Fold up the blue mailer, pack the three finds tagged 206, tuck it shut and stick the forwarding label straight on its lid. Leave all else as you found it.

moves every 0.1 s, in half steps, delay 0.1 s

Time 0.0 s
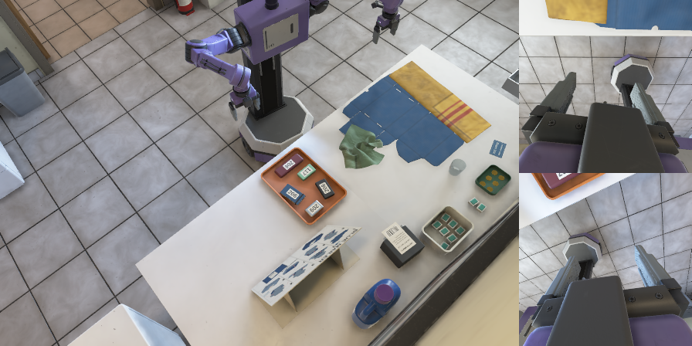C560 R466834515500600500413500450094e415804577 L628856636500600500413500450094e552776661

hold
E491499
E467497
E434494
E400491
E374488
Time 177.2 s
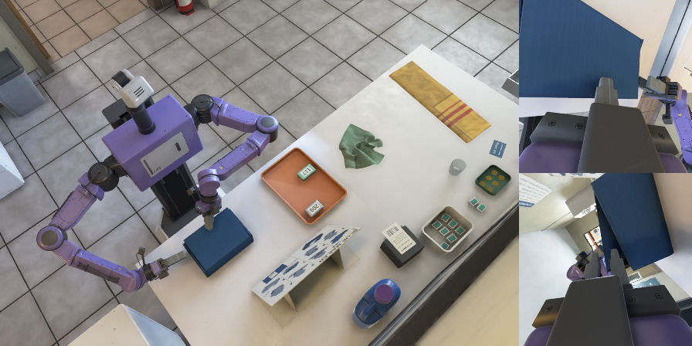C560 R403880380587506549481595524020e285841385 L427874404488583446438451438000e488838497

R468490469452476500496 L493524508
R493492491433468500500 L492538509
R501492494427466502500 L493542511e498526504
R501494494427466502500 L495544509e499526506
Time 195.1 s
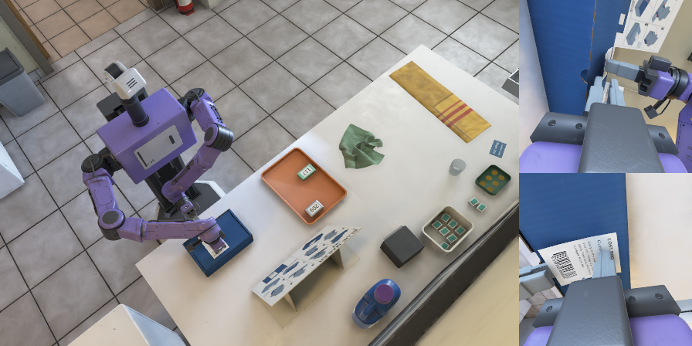C560 R435888386501600499564499423000e351824389 L421883404562526426516403480013e443812470

L475490530
L488496514
hold
L502502499
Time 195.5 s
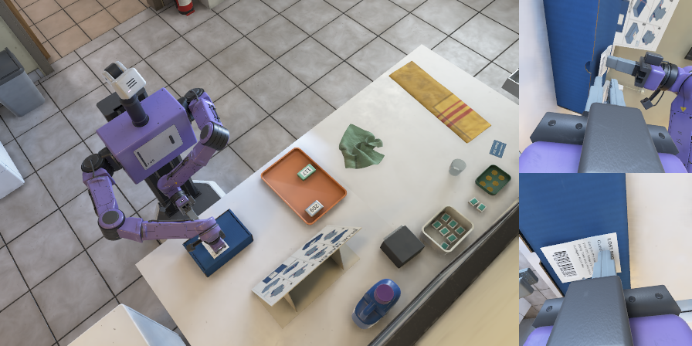C560 R435888386501600499564499423000e351824389 L416881409562526426516403480013e440809470

hold
R500510500
R500498500
R495486504
R476476527e474486490
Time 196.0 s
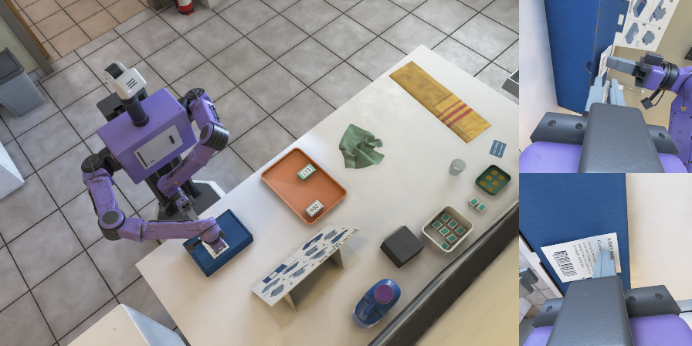C560 R435888386500600500564499423000e351824389 L416881409562526426516403480013e440809470

R458474549e456482484
R460494550
R477518529
R493532508
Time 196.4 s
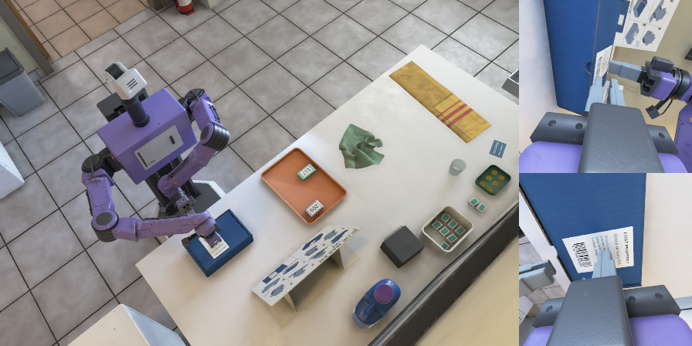C560 R430885393501600500564499423000e346822387 L416881409562526426516403480013e440809470

R500532500
R500520500
R498512501
R498500501
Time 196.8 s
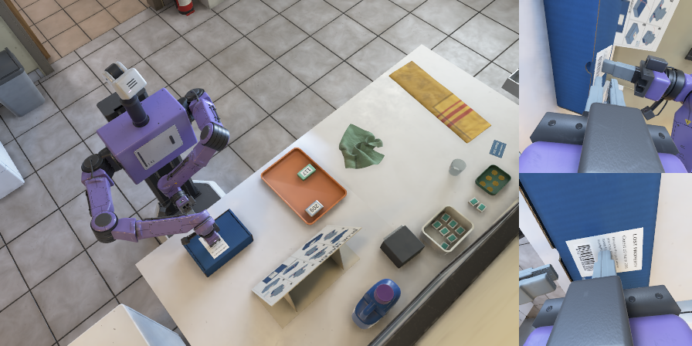C560 R429888394501600500564499423000e346823387 L416881409562526426516403480013e440809470

R497488505
R477476529
R457472552e465478492
R458492549e470490491
